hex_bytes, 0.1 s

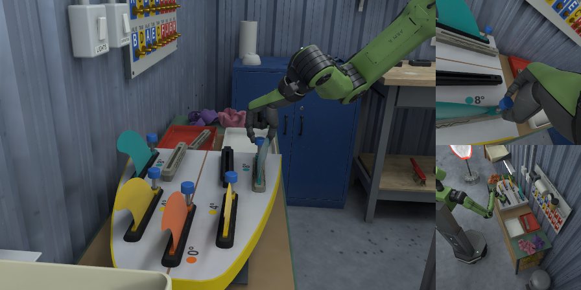R 108 328 882, -3 100 3, -77 -4 64, 9, tips 10 30 124, 18 64 125, 6 44 70, -10 41 62. Base. Camera 485, 0 36 93, 100 -1 0

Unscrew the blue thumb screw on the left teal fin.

800800800800800800FFF80080080080881480C800800800800800800800800800
